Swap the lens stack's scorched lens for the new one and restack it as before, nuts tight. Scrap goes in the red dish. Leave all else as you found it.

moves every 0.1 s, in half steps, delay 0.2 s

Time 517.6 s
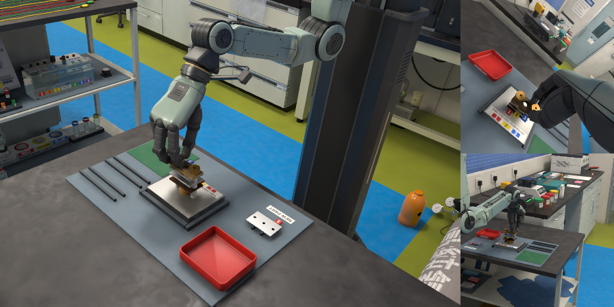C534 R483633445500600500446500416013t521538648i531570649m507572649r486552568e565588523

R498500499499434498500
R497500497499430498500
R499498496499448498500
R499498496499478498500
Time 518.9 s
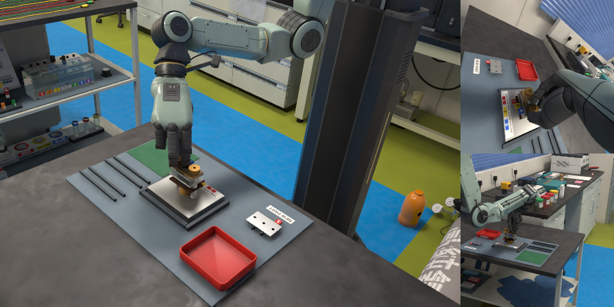C534 R483632445500600500509500400018t521534649i531571649m508572649r486552568e549585516

Rt499495499i500509500m500508500r500498504
Rt498493499i500510500m500508500r500499506
Rt499496500i500507501r500499506
Rt499500501r501499506
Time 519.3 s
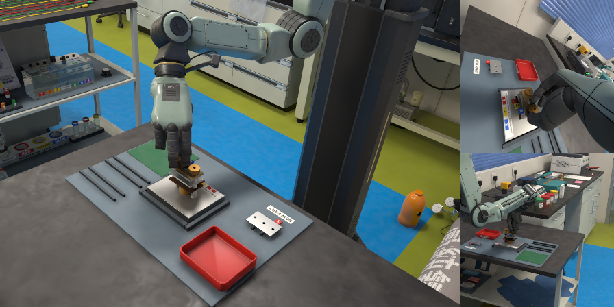C534 R483632445500600500509500400028t521531648i531577649m508579649r486551570e549584516

Rt500501500r501498505
Rt500501500i500501500r500498504
R500502500r500499503
hold
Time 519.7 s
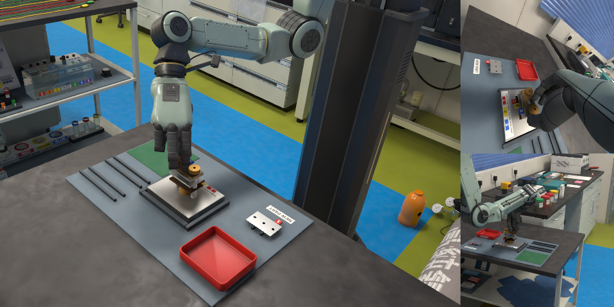C534 R483632445500600500509500400034t520529649i531582650m508582649r487549577e549584516

hold
R500500500500506500500
R500500500500532500500
R501500502500558500500
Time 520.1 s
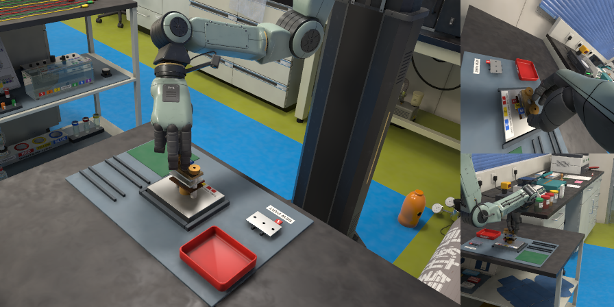C534 R482633445500600500508500400034t520529649i531583650m508582649r487548580e549584516

R502500501500568500500
R502498499501566502500
R499500498499562502500
R499500498498558501500
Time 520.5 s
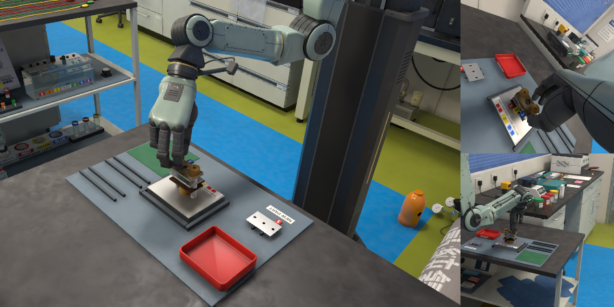C534 R483633445501600500473501404034t520529649i531583650m508582649r487548580e558587520

R491500498500548500500
R472496495501526502500
R462494492
R464496489
